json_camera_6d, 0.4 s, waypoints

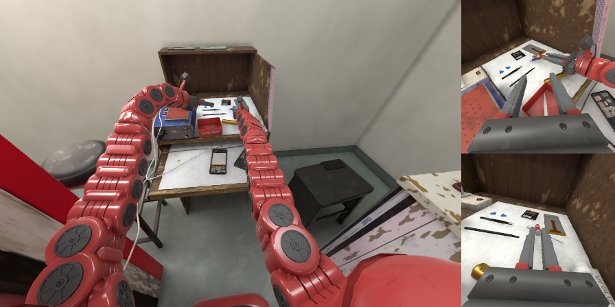R 33 -265 882, -17 -51 84, 98 -19 9, 12. L -112 -239 726, 52 -17 83, 81 39 -43, 48. Camera 510, 0 -74 -68
{"right": {"position": [0.033, -0.265, 0.882], "rotation": [-0.112, -0.838, -0.534, 0.979, -0.185, 0.085], "gripper": 0.012}, "left": {"position": [-0.112, -0.239, 0.726], "rotation": [0.253, -0.903, -0.347, 0.814, 0.393, -0.428], "gripper": 0.048}}

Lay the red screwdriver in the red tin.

{"right": {"position": [0.035, -0.248, 0.868], "rotation": [-0.113, -0.847, -0.520, 0.980, -0.182, 0.085], "gripper": 0.007}, "left": {"position": [-0.111, -0.239, 0.726], "rotation": [0.254, -0.903, -0.347, 0.814, 0.393, -0.428], "gripper": 0.048}}
